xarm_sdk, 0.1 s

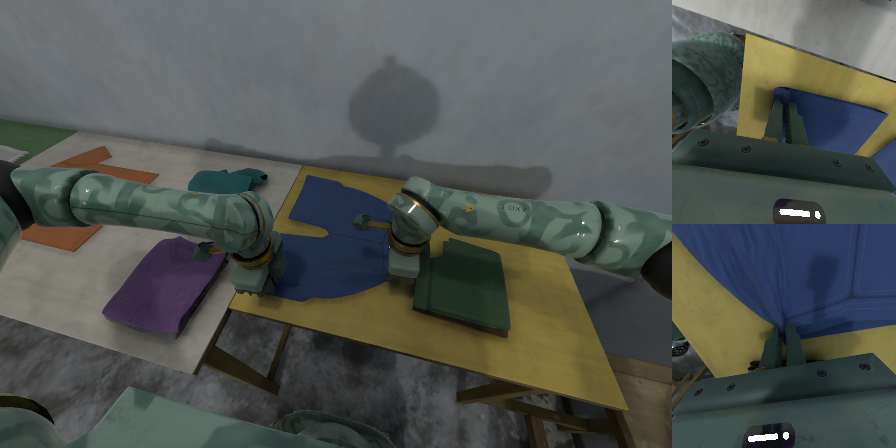R 451 -51 796, 0 0 -100, 100 3 0, 8. L 371 196 794, 0 0 -100, 100 3 0, 7. Base. Camera 185 16 1263, 62 14 -77, 21 -98 0
right.set_servo_cartesian([450.7, -50.6, 795.7, -179.9, -0.2, 91.6])
right.set_gripper_position(63)
left.set_servo_cartesian([371.5, 196.4, 794.5, 180.0, 0.1, 91.9])
left.set_gripper_position(51)
base.move(0.0, 0.0, 0.0)

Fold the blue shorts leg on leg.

right.set_servo_cartesian([449.2, -50.9, 795.2, -179.6, 0.0, 91.5])
right.set_gripper_position(62)
left.set_servo_cartesian([371.7, 197.4, 797.0, 180.0, 0.0, 91.9])
left.set_gripper_position(59)
base.move(0.2, 0.0, 0.0)
